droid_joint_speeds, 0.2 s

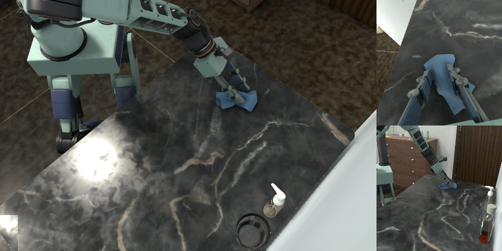R joints -32 50 57 123 -120 44 -72, 177 549 31, 26 57 -78, 91 -41 1, 37. Torso joints 243. Camera 725 428 849, -47 -5 -88, 0 100 -5

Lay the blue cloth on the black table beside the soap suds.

[0.22, -0.39, 0.28, 0.11, 0.50, -0.14, -0.28, 0.53, -0.002]
